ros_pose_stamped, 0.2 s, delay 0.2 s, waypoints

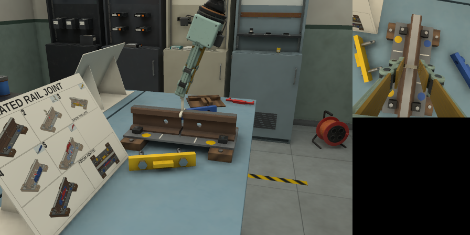R 878 -2 198, 35 0 -94, 0 -100 0, 37. Camera 631 1007 470, 24 -91 -34, -97 -26 0
pose: {position: {x: 0.8778, y: -0.0021, z: 0.1978}, orientation: {x: 0.984, y: 0.000, z: 0.176, w: 0.001}}
gripper: {position: 0.0374}

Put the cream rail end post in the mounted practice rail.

pose: {position: {x: 0.8776, y: -0.0023, z: 0.1851}, orientation: {x: 0.985, y: 0.001, z: 0.175, w: 0.001}}
gripper: {position: 0.0352}
